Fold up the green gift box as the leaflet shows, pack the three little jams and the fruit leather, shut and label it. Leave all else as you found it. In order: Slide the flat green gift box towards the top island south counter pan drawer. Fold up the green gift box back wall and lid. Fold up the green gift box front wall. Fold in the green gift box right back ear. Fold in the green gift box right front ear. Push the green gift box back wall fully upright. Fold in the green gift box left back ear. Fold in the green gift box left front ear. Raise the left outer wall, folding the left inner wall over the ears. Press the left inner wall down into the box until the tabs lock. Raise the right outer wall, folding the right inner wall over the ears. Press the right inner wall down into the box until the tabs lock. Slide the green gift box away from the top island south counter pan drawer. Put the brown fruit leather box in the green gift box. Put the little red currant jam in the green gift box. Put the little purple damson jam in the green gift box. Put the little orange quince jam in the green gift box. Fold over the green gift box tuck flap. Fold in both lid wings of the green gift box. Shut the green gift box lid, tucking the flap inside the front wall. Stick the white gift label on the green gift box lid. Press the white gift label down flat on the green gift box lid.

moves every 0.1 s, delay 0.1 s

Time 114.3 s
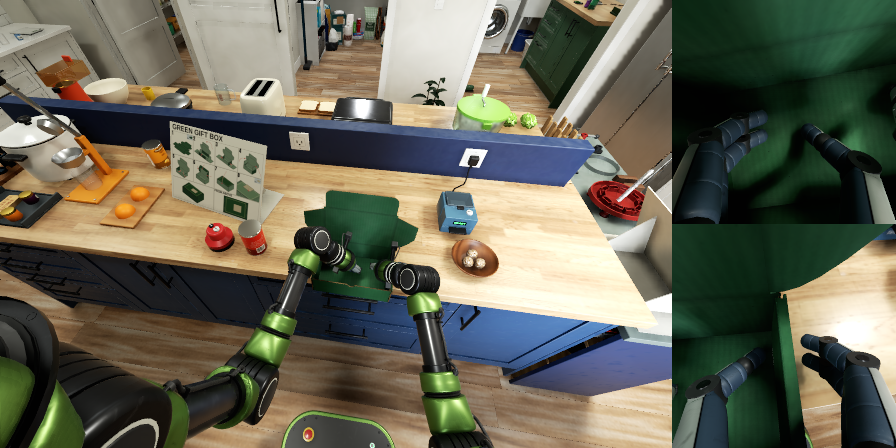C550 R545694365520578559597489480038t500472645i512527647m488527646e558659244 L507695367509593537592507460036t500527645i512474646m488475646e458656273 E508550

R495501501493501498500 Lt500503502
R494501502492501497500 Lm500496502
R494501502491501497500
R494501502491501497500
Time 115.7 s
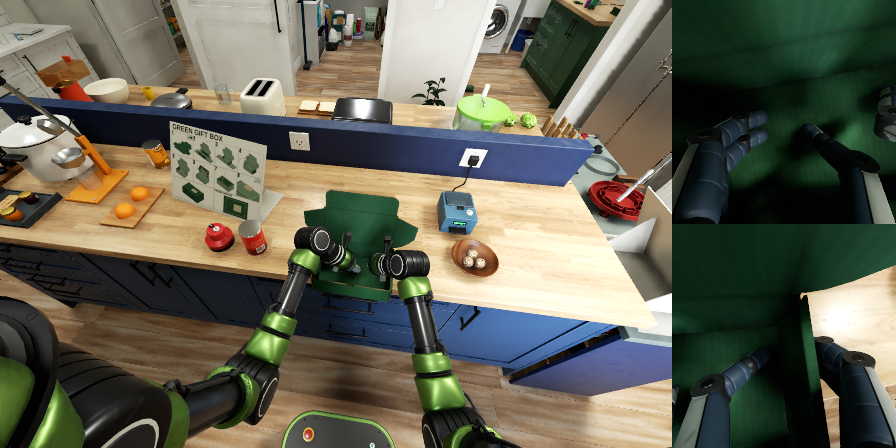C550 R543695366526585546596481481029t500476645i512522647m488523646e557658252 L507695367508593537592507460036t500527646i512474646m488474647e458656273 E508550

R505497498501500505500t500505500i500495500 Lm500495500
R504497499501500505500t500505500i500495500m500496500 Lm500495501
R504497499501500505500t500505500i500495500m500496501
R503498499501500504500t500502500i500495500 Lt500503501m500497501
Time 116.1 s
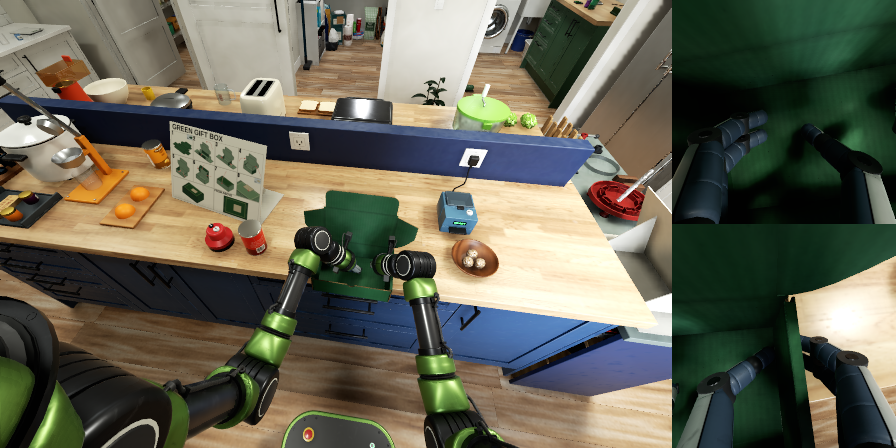C550 R544694365521586547597486481019t500482645i512517647m488519646e557658251 L507695367508593537592508460036t500527645i512474646m488474646e458656273 E508550

R502499499t500499500i500495500m500496500 Lt500498500i500503500m500502500
Ri500494500m500494500 Lt500495499i500504499m500503499
Ri500494500m500494500
Ri500499500m500495500 Lm500504500
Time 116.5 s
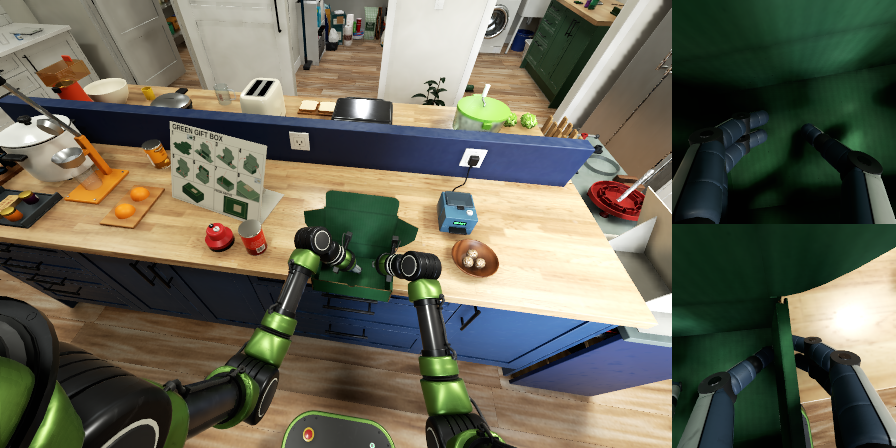C550 R545694365518586547598490481015t500481646i512511647m488515647e558658250 L507695367508593537592508460035t500527645i512476646m488474646e458656273 E508550

Rm500494499 Lt500497500
Ri500500499m500494500 Lm500503500
Rm500497500 Lt500499500
R499502498509500503500t500510496i500491497m500494497 L499507498t500501501i500499501m500501501
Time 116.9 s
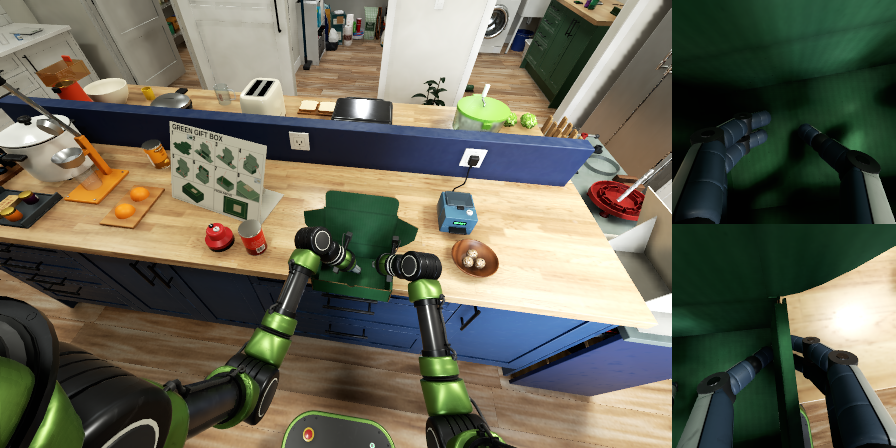C550 R545694365518586547598490481012t500480646i512510647m488509647e558658250 L507696367508593537591508460031t500524644i512478646m488475646e458656273 E508550

R499505495526499510500t500517493i500486494m500489494 L499509498i500498501
R500507494533499511500t500517493m500488494 L499510497t500502501
R501509495528500508500t500512495i500487495m500488495 L499512497m500501501
R501510499518501503500t500508497i500489495 L499513497i500499500m500501501
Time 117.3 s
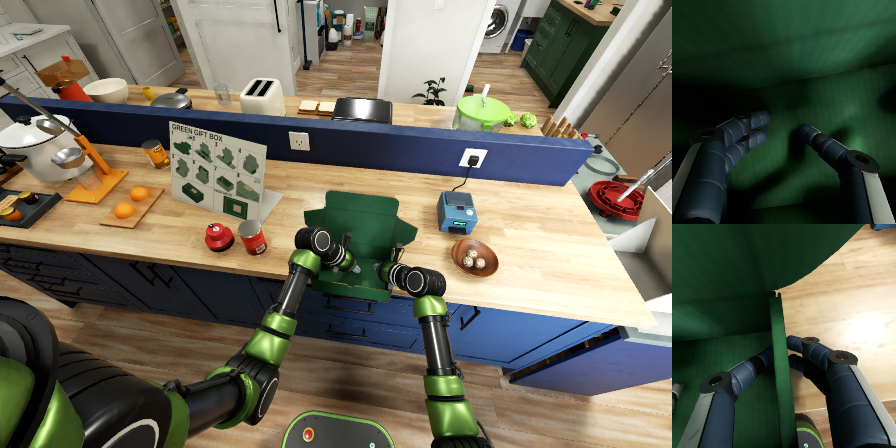C550 R545694365511575565598502481006t500486644i512509647m488509646e559660240 L507696367508592537591508460031t500524644i512476646m488474646e458656273 E508550

R500512502511501500500t500506498i500491496m500490496
R499516503509500498500t500507497i500492496m500492497 Li500499500m500501501
R500519504510500498500t500507497i500493497 Lt500503501
R500521505510499498500m500493497
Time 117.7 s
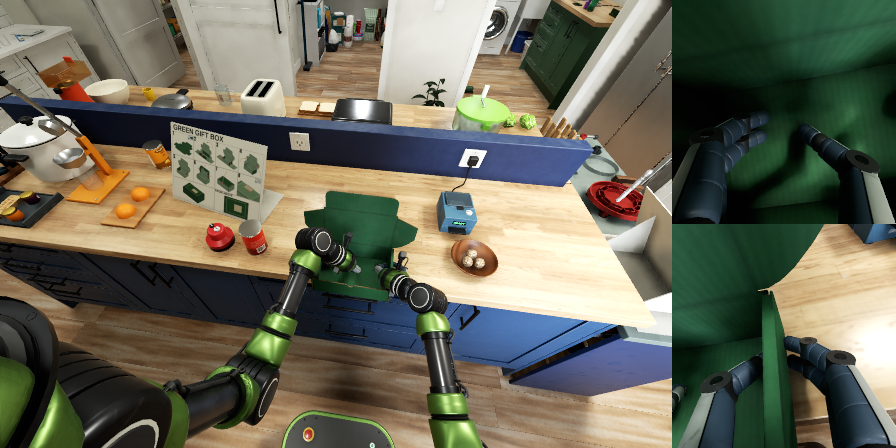C550 R546695366510567574598507480005t500486644i512507646m488508646e559660236 L508696368508592538591509460032t500523644i512475646m488474646e458656274 E508550

R499521505510499498500m500493498 L498514498
Rm500494498
R498522504508501502500t500508497
Lt500502501
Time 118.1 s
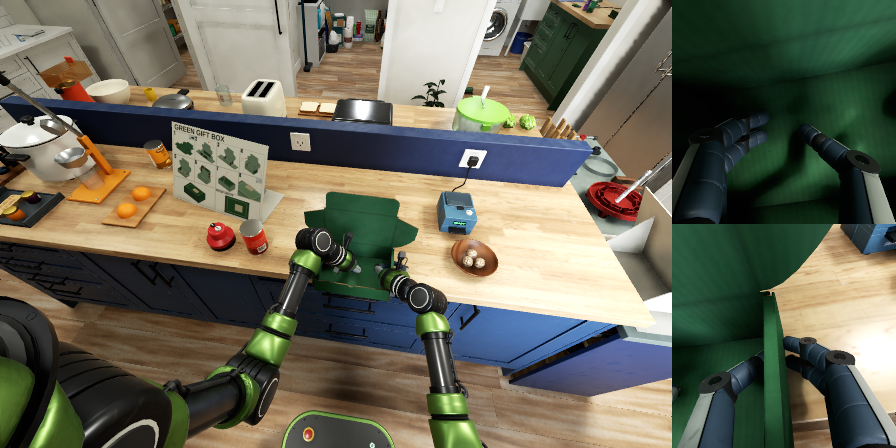C550 R547694367512564576598503482005t500485644i512506646m488507645e560660237 L508696369508592539591509460032t500524644i512475646m488475645e459656275 E508550

R498523504
hold
hold
R497518503504502501500t500506498i500496498m500497499
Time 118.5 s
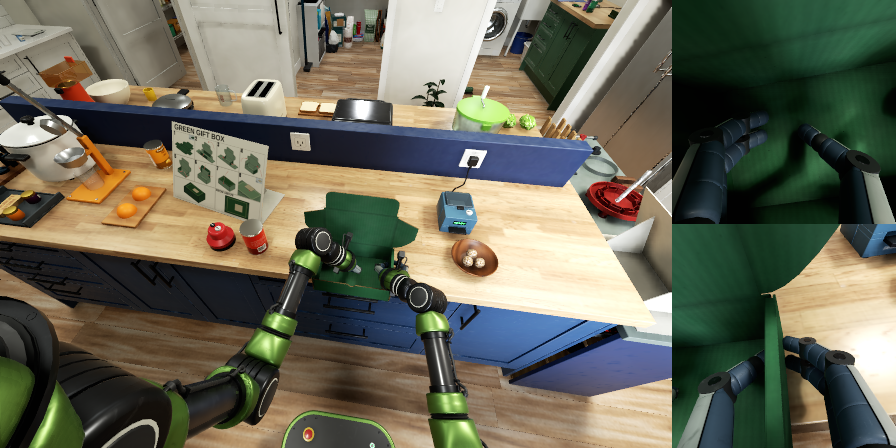C550 R547694368512564576598502483005t500484644i512506646m488507645e560660237 L508696369508592538591508460032t500524644i512475646m488475645e459656275 E508550

R497513503501502498500t500502500i500499500m500499500
R496507503500502495500t500500499i500501500m500501500
R496499503501500491500t500499500i500503500m500503500
R497489503503500490500t500497500i500504500m500504500 Lm500501501
